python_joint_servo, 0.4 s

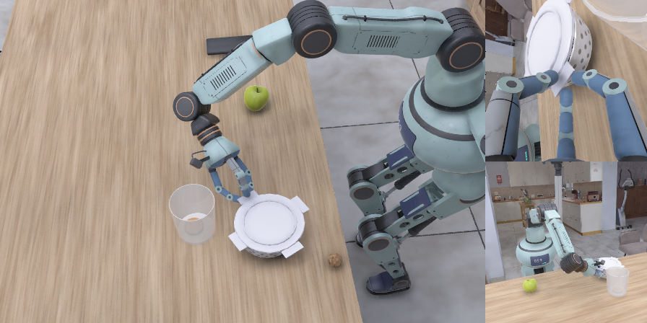R joints -5 60 59 51 88 46, 511 243 834, -43 75 -50, 24 -44 -87, 19, tips 0 -20 146, 14 8 147, -14 8 147. Torso joints 212. Camera 538 1136 2040, -2 -64 -77, -100 8 -4
arm.servo_j([-0.080, 1.046, 1.028, 0.892, 1.537, 0.796])
arm.gripper.move(0.019)
arm.move_thumb(0.000, -0.020, 0.146)
arm.move_index(0.014, 0.008, 0.147)
arm.move_middle(-0.014, 0.008, 0.147)
torso.move(0.212)

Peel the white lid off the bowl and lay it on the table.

arm.servo_j([-0.092, 1.039, 1.048, 0.898, 1.522, 0.793])
arm.gripper.move(0.006)
arm.move_thumb(0.000, -0.013, 0.146)
arm.move_index(0.008, 0.004, 0.147)
arm.move_middle(-0.007, 0.004, 0.147)
